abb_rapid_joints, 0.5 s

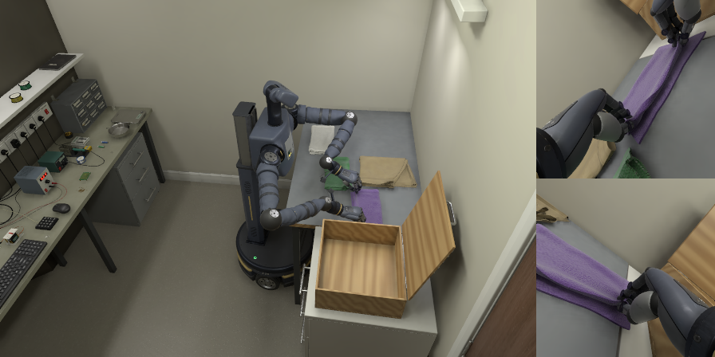R joints 72 75 -95 125 9 -43 84, 534 -270 35, 40 9 -91, 91 11 41, 0, tips 15 35 124, 22 50 126, 2 49 126, -13 47 122, -28 49 110. L joints 86 11 -108 117 20 -91 95, 488 -54 36, 40 8 -91, -88 31 -36, 0, tips 17 -41 124, 22 -54 126, 4 -52 126, -13 -47 122, -28 -49 110. Torso joints 590. Base. Camera 547 -1622 1517, -24 70 -67, 96 27 -7
T_ROB_R: MoveAbsJ [72.0,75.1,-94.9,125.5,8.9,-42.9,83.6], vmax, fine, tool0;
T_ROB_R: g_MoveTo 0.0;
T_ROB_R: Set_thumb [15.4,35.4,123.6];
T_ROB_R: Set_index [22.1,50.2,125.6];
T_ROB_R: Set_middle [2.2,49.1,126.2];
T_ROB_R: Set_ring [-12.6,47.3,121.6];
T_ROB_R: Set_little [-27.7,48.9,109.6];
T_ROB_L: MoveAbsJ [85.9,10.6,-107.7,116.6,20.1,-90.9,94.6], vmax, fine, tool0;
T_ROB_L: g_MoveTo 0.0;
T_ROB_L: Set_thumb [17.0,-40.7,123.6];
T_ROB_L: Set_index [21.6,-54.3,126.4];
T_ROB_L: Set_middle [4.0,-51.7,125.8];
T_ROB_L: Set_ring [-12.9,-46.8,121.5];
T_ROB_L: Set_little [-27.7,-48.8,109.6];
Set_torso [590.4];
Set_base [0.0,0.0,0.0];

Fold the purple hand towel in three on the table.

T_ROB_R: MoveAbsJ [71.0,76.3,-94.8,126.3,7.8,-43.2,85.1], vmax, fine, tool0;
T_ROB_R: Set_thumb [19.9,71.2,104.7];
T_ROB_R: Set_index [17.7,26.5,113.0];
T_ROB_R: Set_middle [5.5,36.3,118.8];
T_ROB_R: Set_little [-27.7,49.8,109.6];
T_ROB_L: MoveAbsJ [85.3,9.5,-107.7,116.6,20.0,-92.2,95.0], vmax, fine, tool0;
T_ROB_L: Set_thumb [20.4,-76.3,103.1];
T_ROB_L: Set_index [19.1,-30.7,115.0];
T_ROB_L: Set_middle [5.2,-39.7,118.7];
T_ROB_L: Set_little [-27.7,-49.7,109.5];
